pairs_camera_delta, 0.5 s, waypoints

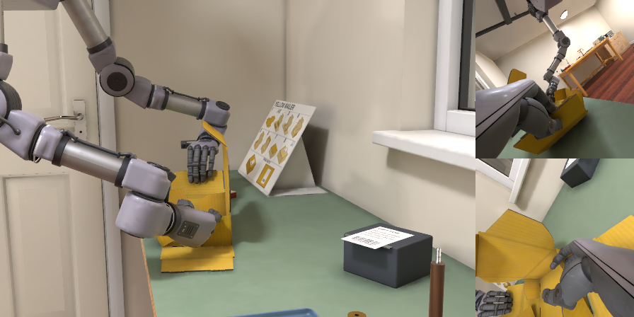R -84 111 1195, -5 -13 99, 89 45 10, 23, tips 15 20 124, 23 73 125, 5 43 74, -11 40 66, -27 38 60. L -118 55 1489, -7 91 -41, 13 41 90, 0, tips 15 -39 124, 21 -53 126, 5 -52 126, -11 -49 121, -29 -50 109. Base. Camera 1180, -1 -99 -16

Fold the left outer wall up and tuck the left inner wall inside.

R: position x=-8 y=+3 z=-1 rotation rx=+0.3 ry=+0.3 rz=-2.0 grip=+13 thumb thumb_x=+0 thumb_y=-7 thumb_z=+0 index index_x=+1 index_y=+16 index_z=-1 middle middle_x=+0 middle_y=+0 middle_z=+0 ring ring_x=+0 ring_y=+0 ring_z=+0 little little_x=+0 little_y=+0 little_z=+0 | L: position x=-1 y=+0 z=+0 rotation rx=+0.3 ry=-0.5 rz=-0.2 thumb thumb_x=+0 thumb_y=-16 thumb_z=-6 index index_x=-1 index_y=+14 index_z=-5 middle middle_x=+0 middle_y=+1 middle_z=-1 ring ring_x=+0 ring_y=+1 ring_z=+0 little little_x=-1 little_y=+0 little_z=+0 | base forward=+1 left=+0 turn_left=+0.0
